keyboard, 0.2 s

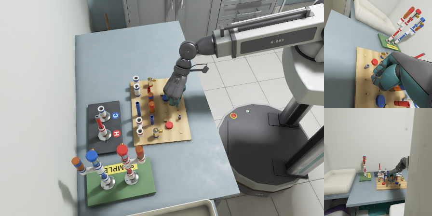R 50 910 626, 0 100 0, -48 0 -88, 7, tips 16 36 122, 23 59 122, 6 57 123, -8 29 68, -17 31 59. Base. Camera 1803, -1 84 55, 100 2 0

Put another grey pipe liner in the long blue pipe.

> a29 r32 s4 e1 x7 thumb 1 1 -1
